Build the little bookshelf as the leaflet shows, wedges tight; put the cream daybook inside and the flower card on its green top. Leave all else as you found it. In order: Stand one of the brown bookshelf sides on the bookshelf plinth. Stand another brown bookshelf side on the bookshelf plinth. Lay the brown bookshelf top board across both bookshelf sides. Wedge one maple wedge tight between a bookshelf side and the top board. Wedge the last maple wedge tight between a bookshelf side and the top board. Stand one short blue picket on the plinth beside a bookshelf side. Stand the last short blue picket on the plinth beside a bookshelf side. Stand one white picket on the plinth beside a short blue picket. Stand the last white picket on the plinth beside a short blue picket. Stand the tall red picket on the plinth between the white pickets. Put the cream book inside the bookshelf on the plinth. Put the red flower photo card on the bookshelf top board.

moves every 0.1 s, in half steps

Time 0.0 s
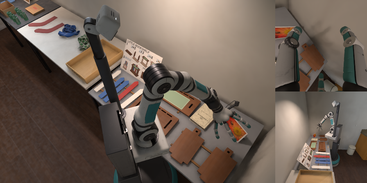C552 R609754372555571457435504424158t500410647i585472647m553573647r447573647l415472647e506638372

R498498498
Ri502499499l498499499
Ri510497495l490497495
Ri519494489l481494489
Ri518494489l482494489
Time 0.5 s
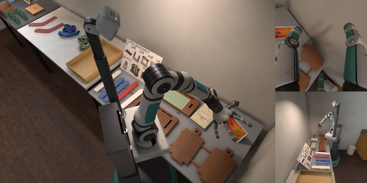C552 R609754372555571457435504424158t500410647i598468640m553573647r447573647l402468640e506638372

Ri516495489l484495489
Ri512496491l488496491
Ri507498494l493498494
Ri504499496l496499496
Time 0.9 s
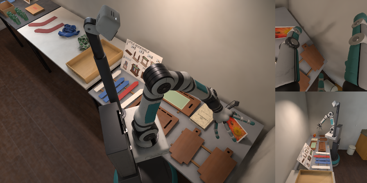C552 R609754372555571457435504424158t500410647i611464630m553573647r447573647l389464630e506638372

hold
R500494498t500504500m498497500r502497500
R498486498t500507500m496494500r504494500
R498486496t500510500m494492500r506492500
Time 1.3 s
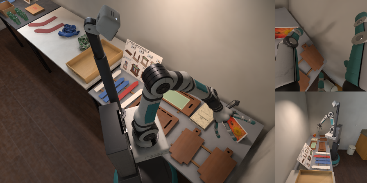C552 R609752372555571457435504424153t500416647i613464629m550568647r450568647l387464629e505638372

Rt500510500m494492500r506492500
Rt500509500m494492500r506492500
Rt500507500m494491500r506491500
Rt500505500m494491500r506491500
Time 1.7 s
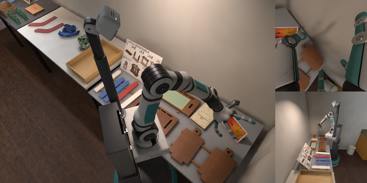C552 R609752372555571457435504424128t500427647i613464629m542558647r458558647l387464629e505638371

Rt500505500m494491500r506491500
Rt500506500m493491500r507491500
R498498496t500507500m493491500r507491500
Rt500508500m493491500r507491500
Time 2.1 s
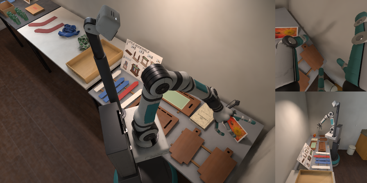C552 R609752371555571457435504424106t500434647i613464629m534547647r466547647l387464629e505638371

Rt500508500m493491500r507491500
R498498498t500508500m493491500r507491500
Rt500508500m493491500r507491500
Rt500509500m497495500r503495500
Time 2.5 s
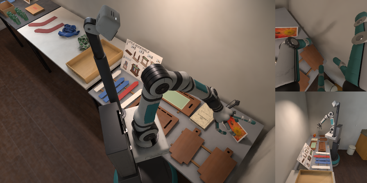C552 R609752371555571457435504424082t500444647i613464629m527537647r473537647l387464629e505638371

Rt500510500m497495500r503495500 B499500502
Rt500510500 B495499510
B489496523
Rt500505499i500500501m496495499r504495499l500500501 B482494537
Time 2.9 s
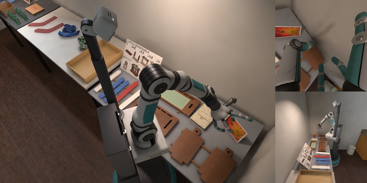C552 R606752377557571459439504421069t500455647i613464629m525534647r475534647l387464629e502637371

Rt500502500m499499500r501499500 B476492549
Rt500504500 B471490558
Rt500503500 B468489566
Rm501501500r499501500 B466488571
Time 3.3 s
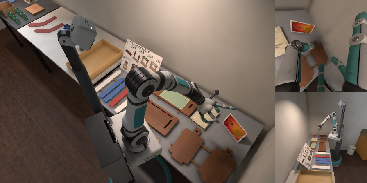C552 R589752392564571471455504411065t500459647i613464629m524532647r476532647l387463629e489637368

B465487573
B465487572
B467488569
B470490563
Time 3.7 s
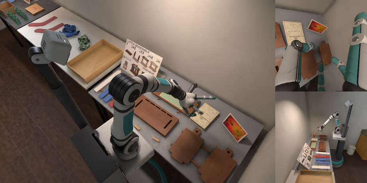C552 R567751407569571485475504403065t500459647i613464629m524533647r476533647l387464629e475638362

B474491554
B479493543
B485495531
B492498517
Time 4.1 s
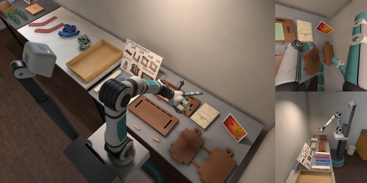C552 R553751412570571493487504401066t500459647i613464629m524533647r476533647l387464629e466638357

hold
hold
hold
hold
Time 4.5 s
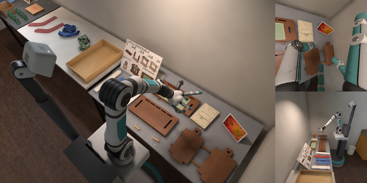C552 R553752413570571494487504401066t500459647i613464629m524533647r476533647l387464629e466638357

hold
R502502496502504502500
R504508496506508502500
R508514496510516504500
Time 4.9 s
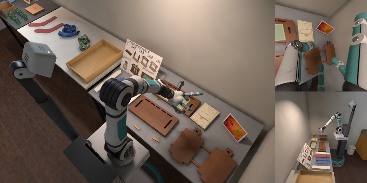C552 R554753413569572493482507402066t500459647i613464629m524533647r476533647l387464629e466638357

R512522496514526508500
R518532494518534510500
R522540494522542512500
R524546492526550513500
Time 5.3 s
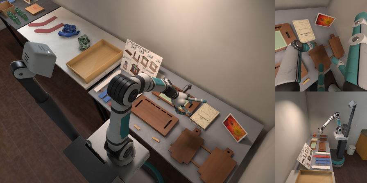C552 R557761412559579485454518413066t500459647i613464629m524533647r476533647l387464629e472640364

R528548493528554513500
R528550493528556513500
R526552491528558513500
R526550491528558513500
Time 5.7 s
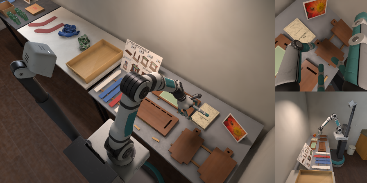C552 R563773411543588480420527446066t500459647i613464630m524533647r476533647l387464629e483645371

R528550493528558511500
R528550493526558511500
R526550491524560510500
R526550491524560508500
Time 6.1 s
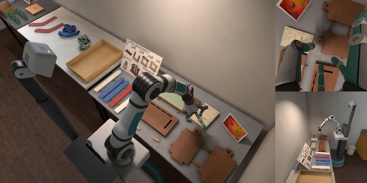C552 R569785409527595482404526493066t500459647i613464630m524533647r476533647l387464629e495652375

R526550491524560508500
R526550491522560508500
R526550491520560508500
R526550491520560508500
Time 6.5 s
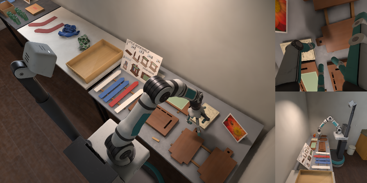C552 R574797408513598488410517541066t500459647i613464630m524533647r476533647l387464629e506660376

R526550491520560506500
R524550490520558506500
R520550492518554506500
R518548494514546506500
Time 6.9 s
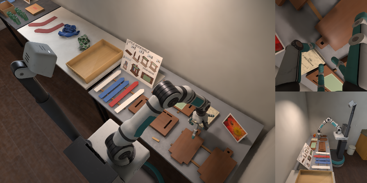C552 R579808407505600497436505577066t500459647i613464630m524533647r476533647l387464629e515669375

R514542494512536504500
R510534494508526502500
R506526496506518502500
R502518498
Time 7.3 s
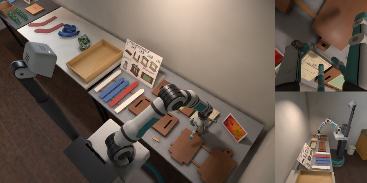C552 R582816406502600502451499587066t500459647i613464630m524533647r476533647l387464629e521675375

R500510498502502500500
R498504500
hold
R498498498
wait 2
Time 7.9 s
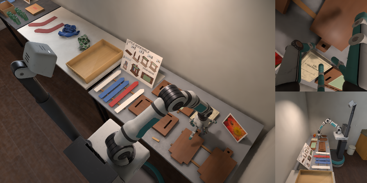C552 R581817406502600503451498587066t500459647i613464630m524533647r476533647l387464629e521676375

hold
R498498500
hold
R498498500
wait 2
R498504500
R498512500
R496524502
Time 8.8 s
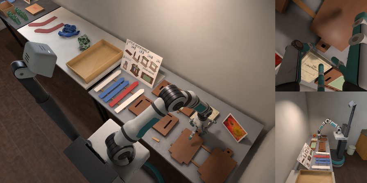C552 R581818407502600503451498587066t500459647i613464630m524533647r476533647l387464629e522677376

R496534502
R496542502
R498544500
R498536500
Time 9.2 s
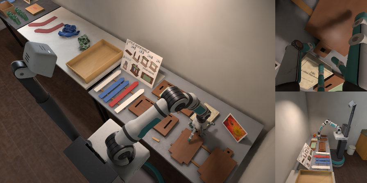C552 R581827407502600503451498587066t500459647i613464630m524533647r476533647l387464629e525683377

R498524500
R498514498
R500510498
Rr495502501
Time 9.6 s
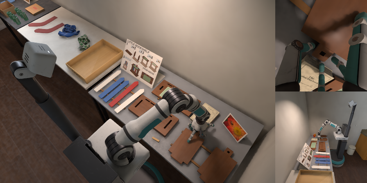C552 R580831407502600504451498587063t500459647i613464630m524533647r480531646l387464630e526685378

R500504500498500500500r494503501
Rr492503502
Rr491504502
Rt500502500m498498500r495500502
Rt500505500m496495500r499497501
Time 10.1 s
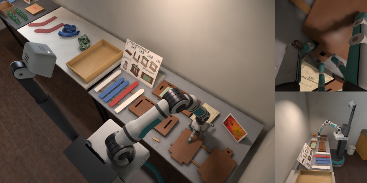C552 R580831407502600504451498587061t500460647i613464630m523532647r480531646l387464629e526685378

Rt500508500m495493500r502494501
Rt500510500m494491500r503491501
R500502498t500511500m495494500r503491500
Rt500498500m496495500r501494500
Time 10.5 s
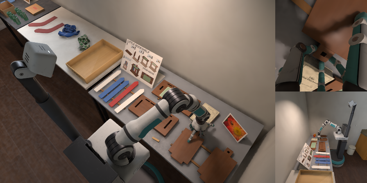C552 R581831407502600503451498587045t500469648i613464630m519526648r485523647l387464629e526686378

Rt500502499m498497499r499499500
Rt500508496i499500501m495492496r502497498l501500501
Rt500516494i496501504m493489494r505494496l504501504
Rt500518492i494502506m492486493r507491495l506502506
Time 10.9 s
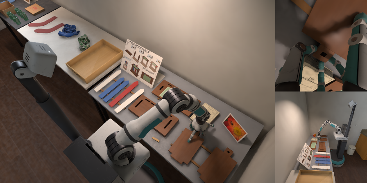C552 R581831407502600503451499587042t500469646i611464631m518526647r485521645l389464631e526686378

Ri493502506l507502506
R498492498i493502506r506494496l507502506
R498486498i491503507m492484493r507495497l506502505
R496472496t500515493r507496497
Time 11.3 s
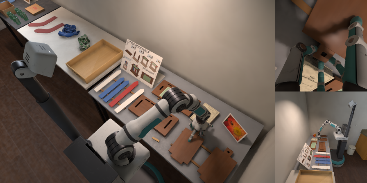C552 R581829407502600502451499587041t500470646i605466636m518526647r485520645l398467638e526685378

R492456492
R490438488i495502503m492484492l502501501
R486422486498500500500i495502503r507497498
R482410480
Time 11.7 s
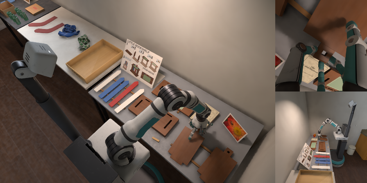C552 R578815405502600502451499587040t500470646i598468641m519525647r487519644l404469642e521675375

R477406474498500502500i495502503m490483492r506499499
R471406465498498504500
R465410461i496501502m490483491r506500498
R461416457496500502500
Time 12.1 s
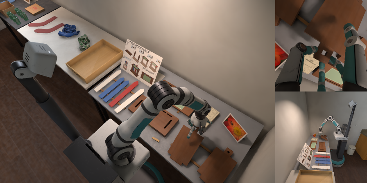C552 R571795397501600502451499587039t500471646i593470643m519526647r490520644l405469643e510659368

R457420453i497501501m491482491r504499499
R453426447498500502500
R447432441i497501501m491481491r500499500
R443440437
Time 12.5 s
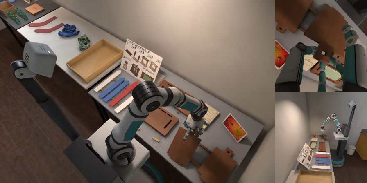C552 R561780385501600501451500587038t500471646i590471645m518526647r492519644l405469643e495647359

R441448435t500514494m493482492r500493497
R439456433
R437464433
R441472435
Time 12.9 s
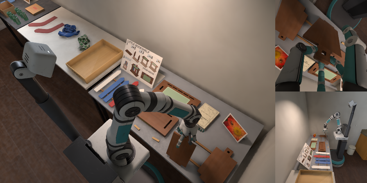C552 R547770371501600501451500587035t500471646i589471645m518526647r492513641l405469643e478639349

R445480441
R455488451
R467492463
R478496476
